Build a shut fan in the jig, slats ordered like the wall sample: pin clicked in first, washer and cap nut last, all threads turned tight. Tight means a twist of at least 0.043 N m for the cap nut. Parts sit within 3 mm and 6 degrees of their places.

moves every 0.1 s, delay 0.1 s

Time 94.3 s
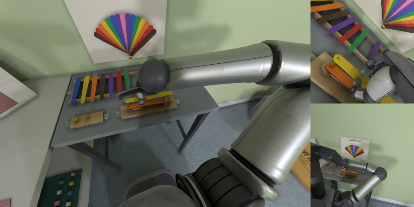C552 R486579318488599497477500597007t515525591i515551592m505538553r492536547e572529292

hold
hold
hold
R499506499
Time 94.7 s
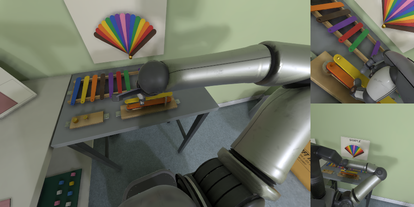C552 R486580318488599497477500597007t515525591i515551592m505538553r492536547e572529292

R499513499
R499518499
R499519499
R499515499
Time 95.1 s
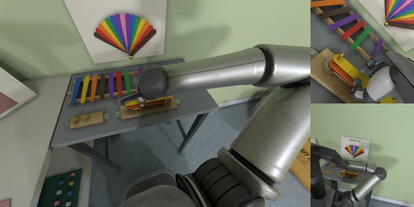C552 R486584318488599497477500597007t515525591i515551592m505538553r492536547e572529293

R499510499t500504498i500496498
R499504499t500501499i500499499
R499500499t500499500i500501500
Rt500497500i500502500
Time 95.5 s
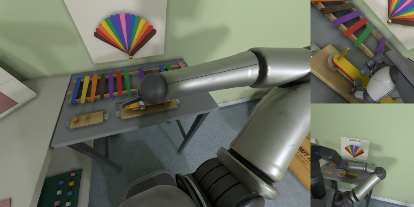C552 R486588318488599497477500597008t514525590i515552592m505538553r492536547e571530294

R499499500t500496501i500503500
Rt500495500i500506500m500500501r500499501
Rt500498500m500499504r500499504
Ri499503500m500500505r500499506
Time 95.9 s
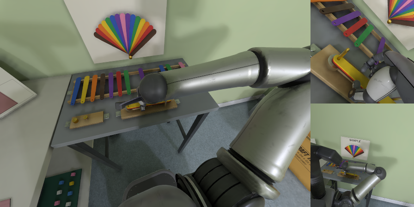C552 R485587318488599497477500597015t514520591i515556592m505538553r492535547e571530294

R499498500m500500505r500499506
R497489503501495500500m500500505r500499504e504504501
R494480508501488499500m500499504r500500503
R489477518502474499500m500499503
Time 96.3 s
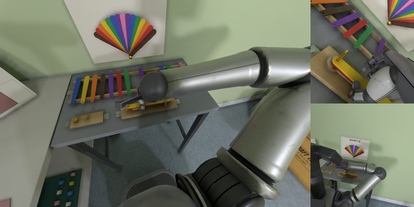C552 R485586319488599497474500597015t514520591i514558592m505537560r492534554e571530294

R484480526503462498500
R480487532503454498500
R479493534504452498500e493522522
R479498534504451498500e487524526
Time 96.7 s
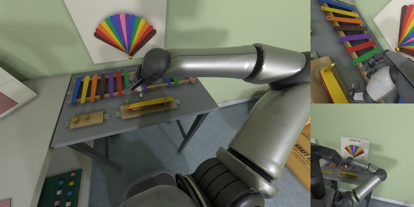C552 R480580327492600495436499577015t514520591i514558592m505537562r492534555e573534296

R480502534505451498500e479525529
R480505534505450499500
R479508533505451499500
R480510531504453499500
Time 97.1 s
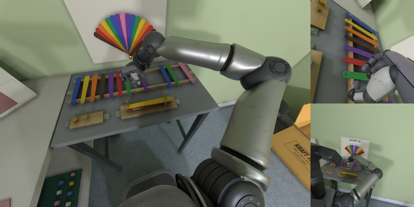C552 R473580339497600496404499529015t514520591i514558592m505537562r492534555e566542306

R482512528504458499500
R487512521503467499500
R491512514502478500500
R495507507502488500500
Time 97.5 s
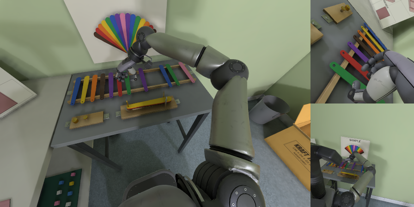C552 R468584348500600499402500482015t514520591i514558592m505537562r492534555e552549314

hold
hold
hold
hold
hold
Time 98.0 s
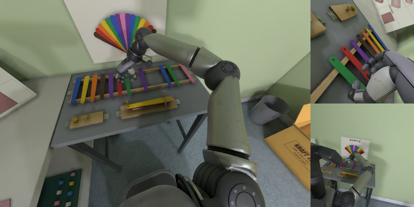C552 R467586350500600500403500475015t514520591i514558592m505537562r492534555e548551315

hold
R500499499
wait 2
R499506498
R499513497
R499517497
R499515498
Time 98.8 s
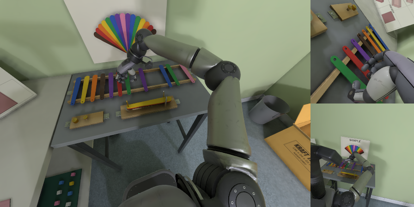C552 R467589350500600500403500475015t514520591i514558592m505537562r492534555e549552316

R499510498e501507502
R499506499t500505500i501495500
R500503499
R500502499i501495500
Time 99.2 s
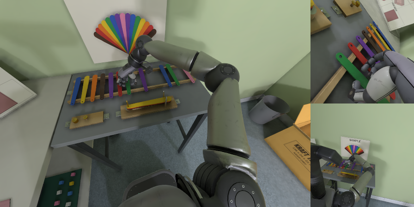C552 R467592349500600500403500475013t514521591i514557592m505537562r492534555e549553316

Rt500503500i500495500
Ri500495500
Rt500499499i500498499
Rt500501498i501496497m500500498r500500498
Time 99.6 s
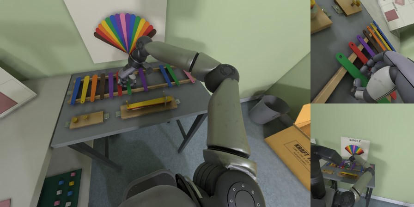C552 R467593349500600500403500475007t514524591i515552593m505537562r492534555e550554316

Rm500500497
Rt501505498i501496498r500500497
Rm500500497
R500492497500502500500t500504499r500500498
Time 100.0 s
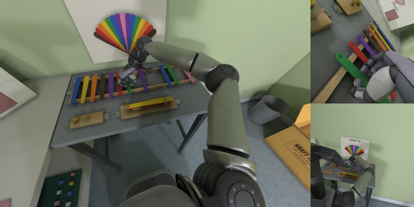C552 R467593349500600500403500475007t515525590i515552592m506537559r492534552e549554316

R501480495500506500500t500503499m500500497r500500498
R506469488500515500500
R512462479500529499500t501505498i501494498m500500498r500500498
R517464471500540499500e541469474
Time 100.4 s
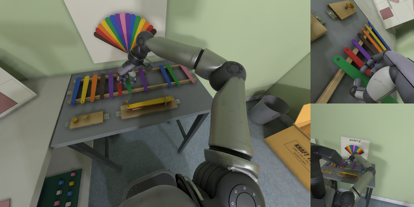C552 R469585346500600500400500491007t514524591i515551591m506537556r492534550e555548313

R519469467500546500500m500500498r500501498e541469469
R519477465500548501500e536470467
R519483465500549501500e527469466
R519487465500550500500i500495498m500501499r500501499e519470468
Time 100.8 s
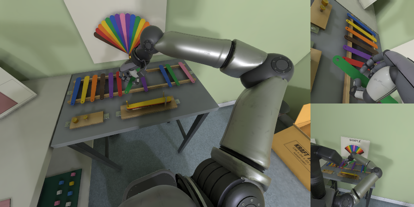C552 R476576335500600500411500545007t515524591i516551592m506537554r492535548e567537302

R520490465500550500500
R519492467500549500500
R518495469500546501500
R515498475500538501500e494479483
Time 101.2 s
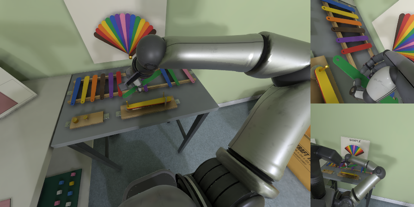C552 R482573325500600500444500583007t515524591i515551592m506538553r492536548e570530294

R511501481500528500500e494490494
R506502488500518500500e495498502
hold
R500500498
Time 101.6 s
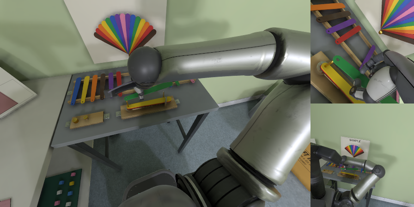C552 R486573319500600501474499596007t515524591i515551592m506538553r492536548e568525291

hold
hold
R499506500491504504500
R498512500485507508500
R499514500486507508500
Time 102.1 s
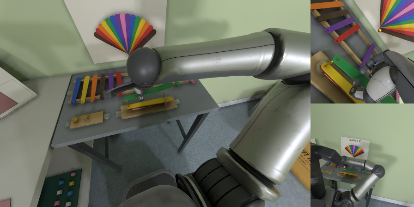C552 R486575319497600496477504597007t515524591i515551592m506538553r492536548e569526292

R499512500
R499509500497501501500
R499508499
hold
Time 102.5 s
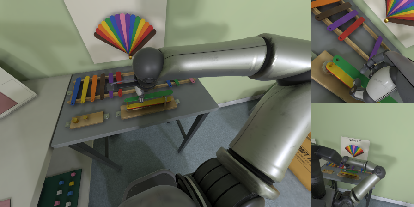C552 R486578318492599486481512598007t515524591i515551592m506538553r492536548e570528293

hold
hold
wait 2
R499500500
R498500500
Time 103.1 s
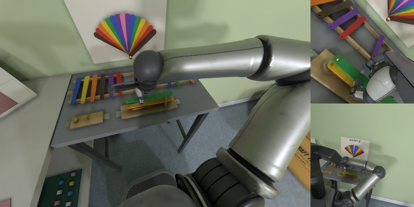C552 R486580318492599486481513597007t515524591i515551592m506538553r492536548e569528293

hold
hold
hold
R499507499
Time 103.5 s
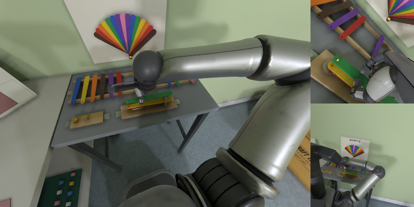C552 R485580318492599486481512597007t515524591i515551592m506538553r492536548e569528294

R499513499
R499518499
R499517499
R499513499
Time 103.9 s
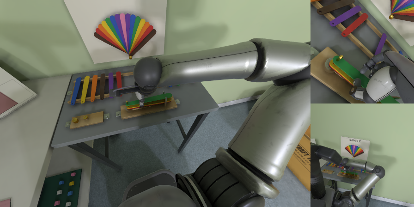C552 R485584318492599486481513597007t515524591i515551592m506538553r492536548e569529294

R499508499t500504498i501496499
Rt500501499i500499499
Rt500499500i500501500
Rt500497500i500502500
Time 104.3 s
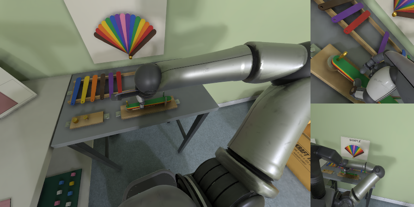C552 R485587318492599486481513597008t515524591i515551592m506538553r492536548e568529295

R499499500t500496500i500504500
Rt499495500i499505500
Rt500498500i499506500m500499504r500499503
Ri499504500m500500505r500498505
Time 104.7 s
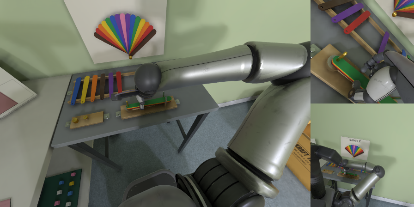C552 R485587318492599486481513597014t514519591i514556592m506538553r492536548e568529295

R500498500t500501500m500500505r500498506
R502490504501495500500m500500505
R506482510502489500500m500499504r500500503e516512498
R513479520503478501500
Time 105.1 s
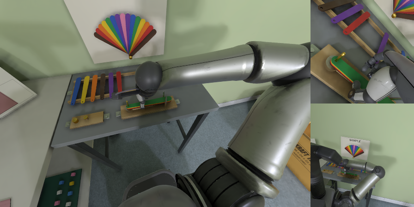C552 R486584320493599486476512596015t514520591i514559592m506537561r492534554e571530295

R520482529503468501500
R525487536504461501500
R527492539505458501500
R527497540505457501500
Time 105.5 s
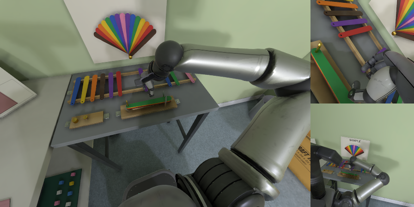C552 R494579331496599488439508579015t514520591i514559592m506536562r492534555e581541294

R527500540505457501500
R527503539505457501500
R527504539506457502500
R526506539506457502500
